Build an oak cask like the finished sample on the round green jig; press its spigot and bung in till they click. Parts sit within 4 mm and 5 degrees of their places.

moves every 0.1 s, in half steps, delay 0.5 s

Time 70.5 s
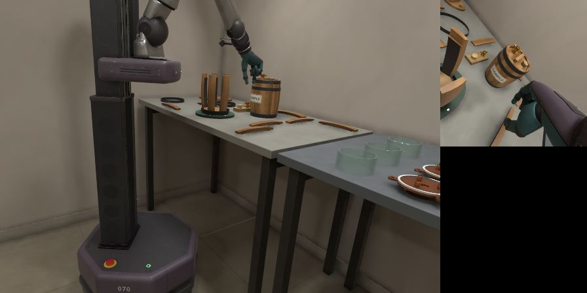C517 R536522577509599493564500577021t515522624i515572625m506544574r490540566l479539560e474401523

R546560423495414520500
R544562429494420517500
R539566436492430515500
R526566457492450511500
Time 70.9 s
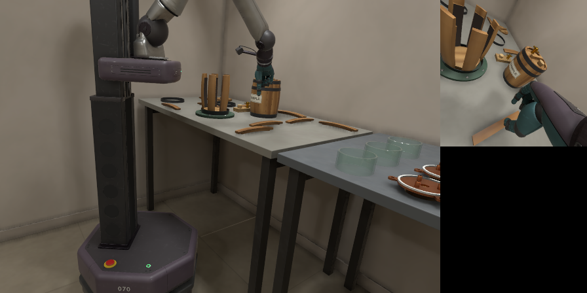C517 R545533563500600501515499599021t515522624i515572625m506544574r490540566l479539560e491414517

R513562476495472505500
R503540490498488502500
hold
R500502500
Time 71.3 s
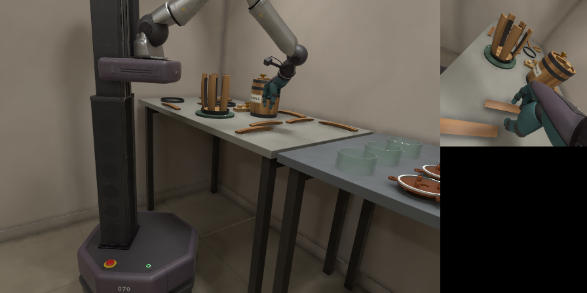C517 R553544549489599496462500593021t515522624i515572625m506544574r490540566l479539560e508435517

hold
hold
hold
hold
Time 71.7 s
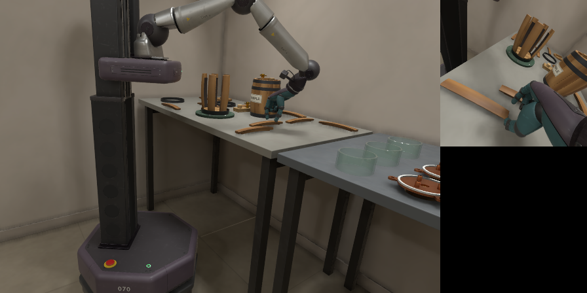C517 R556556542485598490442500581021t515522624i515572625m506544574r490540566l479539560e515449520

hold
R498498502
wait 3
R498516500t500498500i500501500
R498532500
R496542499t500499500
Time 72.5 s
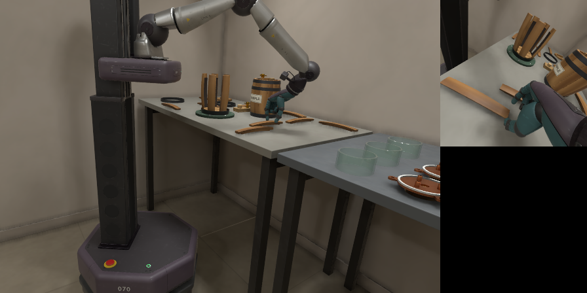C517 R556556543486598490442500581021t515522624i515572625m506544574r490540566l479539560e515450520

R496538499
R496524499
hold
hold
hold
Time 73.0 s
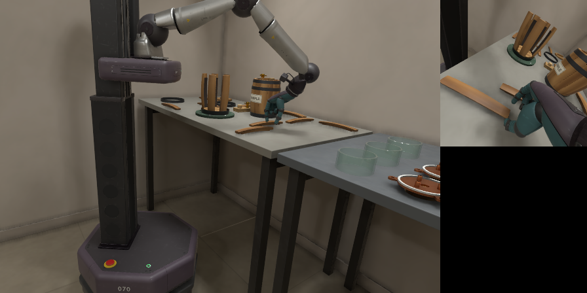C517 R556559543486598490442500581022t515521624i515572625m506544574r490540566l479539560e516452520

Rt500505500i499495500
hold
R498500498t500505500i500495500
Rt500504500i500494500
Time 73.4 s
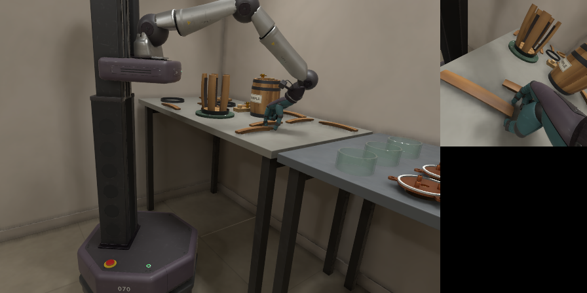C517 R556564543486598490442500581023t515521624i515573625m506544574r490540566l479539560e517455520

Rt500504500i500494500
Rt500504500i500494500
Rt500501500
Rt500504499i501494498m500500499r500500499
Rt501509498i502490497m500500497r500500497l500500498
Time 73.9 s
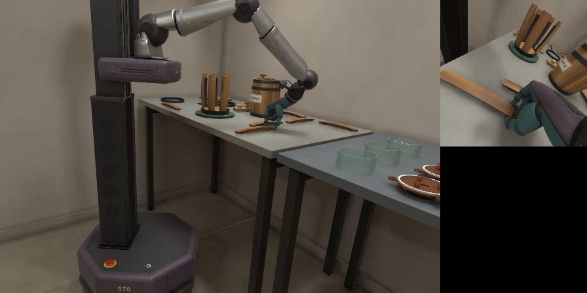C517 R556564543486598490442500581016t515525624i515568626m506544574r490540566l479539560e517455520

Rt501514496i502487495l501500497
Ri502488496m500500497r500500497
Rt501514496i502488496m500500497r500500497l501501497
Rm500500497r500500497
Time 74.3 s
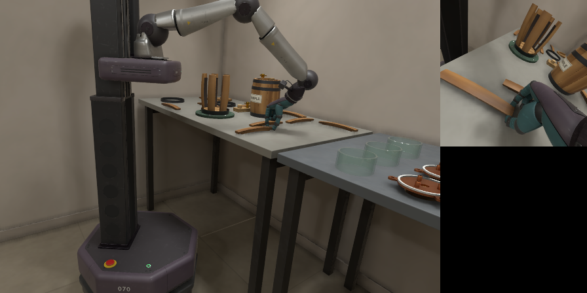C517 R556564543486598490442500581012t515527625i515564626m506544574r490540566l479539560e517456520

Rm500500497r500500497l500500498
Rm500500497r500500497l500500498
hold
R498494500m500500497r500501497l500501498
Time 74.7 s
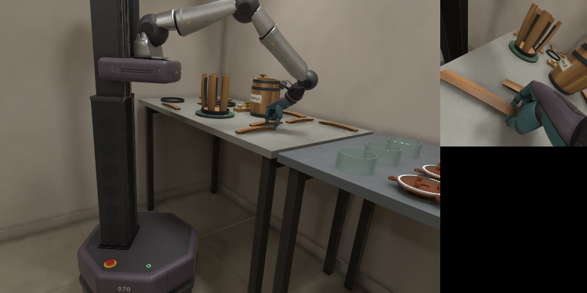C517 R556564543486598490442500581010t515529624i515562625m507544571r490540563l479539557e517456520

R498472500
R496444497m500500497l500501498e487458504
R495418495500500498500
R491402495502500498500m500501498r499501499l500501499
R489396492
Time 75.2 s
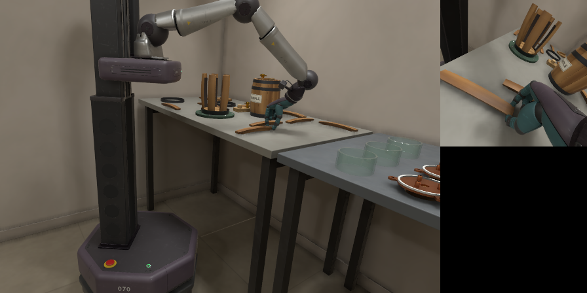C517 R556564543486598490442500581009t515529624i516563625m507544567r490540559l479540553e517456520

R485394490
R479396487500500500500t502513497r500502499
R474398482500500498500
R467404475502500498500
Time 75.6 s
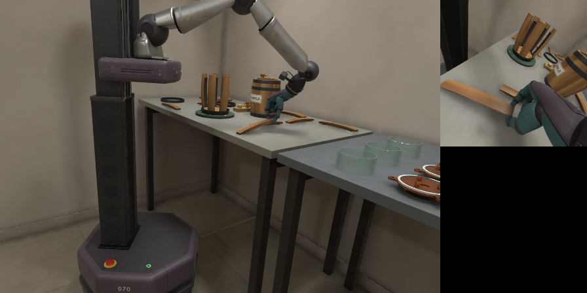C517 R556554542487599490442500581009t515529624i516563625m507544564r490541557l478541551e515449520

R461410471502500498500
R465414475
R472416482e457450502
R485424490e467462508
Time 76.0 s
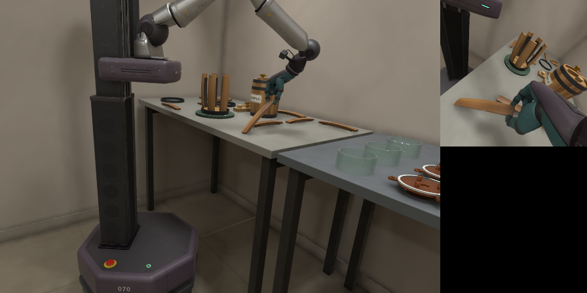C517 R553535541487599491442500581010t515529624i516562625m507545563r490543556l478542551e509435519

R493436495500500500500
R496458497
hold
R498494500
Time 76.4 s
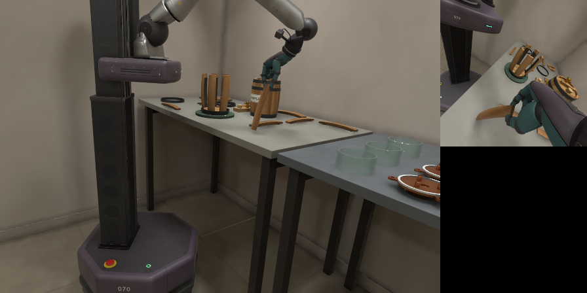C517 R547519536489599492442500581009t516530624i516562625m507545563r490543556l478542551e499422516

hold
hold
R477498519504486497500t502515495i502485495
R454498540509470491500t502520493i503480493
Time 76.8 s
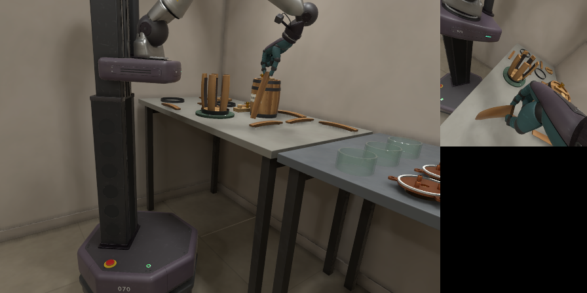C517 R546509535489599492442500581009t516530624i516562625m507545563r490543556l478542551e494416517

R422496568516448486500
R400496586520434483500t502520493i503479492
R388496600526424483500
R383498604528420488500
